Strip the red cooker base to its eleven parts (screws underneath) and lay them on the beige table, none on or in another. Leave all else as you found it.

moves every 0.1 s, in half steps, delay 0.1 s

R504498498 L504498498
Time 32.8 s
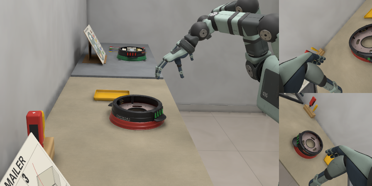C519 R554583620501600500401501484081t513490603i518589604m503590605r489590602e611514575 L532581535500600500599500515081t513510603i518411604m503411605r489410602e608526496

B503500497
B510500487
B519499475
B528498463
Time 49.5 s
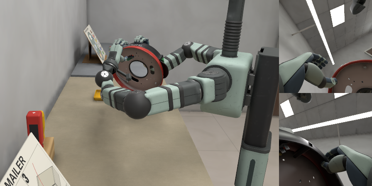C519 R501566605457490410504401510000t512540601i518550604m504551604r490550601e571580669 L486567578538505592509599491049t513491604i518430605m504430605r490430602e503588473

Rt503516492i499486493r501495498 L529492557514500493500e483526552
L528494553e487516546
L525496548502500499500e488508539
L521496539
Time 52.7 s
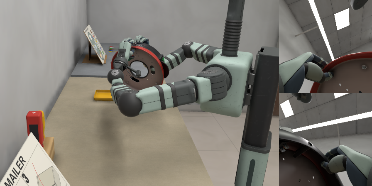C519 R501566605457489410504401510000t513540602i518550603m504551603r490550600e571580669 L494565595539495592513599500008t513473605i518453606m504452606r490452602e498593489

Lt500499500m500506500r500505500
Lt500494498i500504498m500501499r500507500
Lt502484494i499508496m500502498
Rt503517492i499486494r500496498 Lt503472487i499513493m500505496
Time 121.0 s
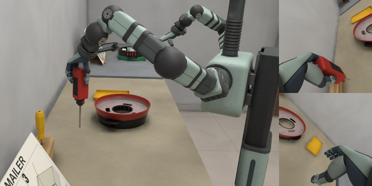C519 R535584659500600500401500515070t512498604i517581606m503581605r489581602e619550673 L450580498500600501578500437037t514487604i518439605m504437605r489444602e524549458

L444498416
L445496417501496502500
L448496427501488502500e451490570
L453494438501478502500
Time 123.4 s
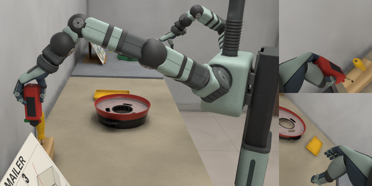C519 R535584659500600500401500515070t512498604i517581606m503581605r489581602e619550673 L421586465498600505599501515037t513487604i518439605m503437605r489444602e511547473

L504508500
L506516499498500501500t501471492r501504499
L506514499
L506510499498500501500
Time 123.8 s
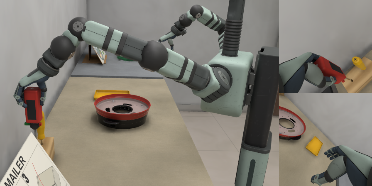C519 R535584659500600500401500515070t512498604i517581606m503581605r489581602e619550673 L422589465498600504599501515037t513487604i518439605m503437605r489444602e512548471

L505512502
L505516502
L504518500
L504514500
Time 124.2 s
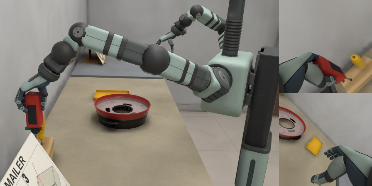C519 R535584659500600500401500515070t512498604i517581606m503581605r489581602e619550673 L422593465498600503599502515037t513487604i518439605m503437605r489444602e513550467

hold
L503498501
hold
hold
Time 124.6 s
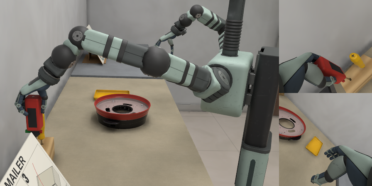C519 R535584659500600500401500515070t512498604i517581606m503581605r489581602e619550673 L422594465498600504599502515037t513487604i518439605m503437605r489444602e514551467

hold
hold
L505496502
L506494504t502470492r501503499
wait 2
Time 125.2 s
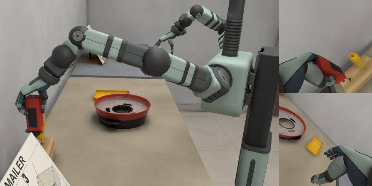C519 R535584659500600500401500515070t512498604i517581606m503581605r489581602e619550673 L422594465498600504599502515037t513487604i518439605m503437605r489444602e514551467

hold
L504516503
L504536503e498528486
L504546498e499532483
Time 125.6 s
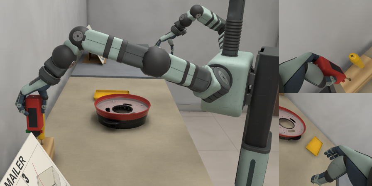C519 R535584659500600500401500515070t512498604i517581606m503581605r489581602e619550673 L422596466498600503599502515037t514487604i518439605m503437605r489444602e514552466

L504546498
L504536500
L505524502
L504510503
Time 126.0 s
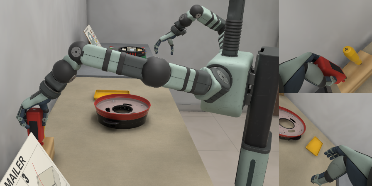C519 R535584659500600500401500515070t512498604i517581606m503581605r489581602e619550673 L422607465498600503599501515037t514487604i518439605m503437605r489444602e515558461

hold
hold
hold
hold
L503500501t501477495i499512497m500508498r501502500
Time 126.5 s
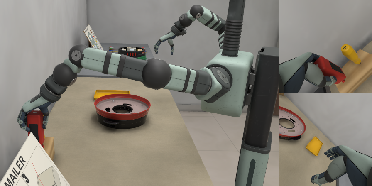C519 R535584659500600500401500515070t512498604i517581606m503581605r489581602e619550673 L422608465498600504599502515037t514487604i517439605m503437605r489444602e514559461

Lt500492499i500504499m500503499r500501500
Lt500501500i500499500m500499500r500499500
hold
Li500499500m500499500r500498500
Lt500501500i500499500m500499500
Lt500502500i500497500m500497500r500496500
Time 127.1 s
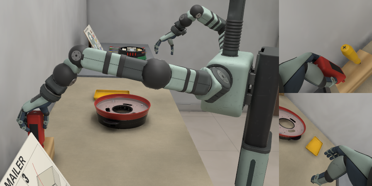C519 R535584659500600500401500515070t512498604i517581606m503581605r489581602e619550673 L422608466498600503599502515041t514490605i518437605m503435605r489443602e514559462

Lt500506500i500493500m500493500r501490500
Lt499507500i500490500m500490500r500482500
Lt499508500i500489500m500489500r501481500
Li500492500m500493500r500487500
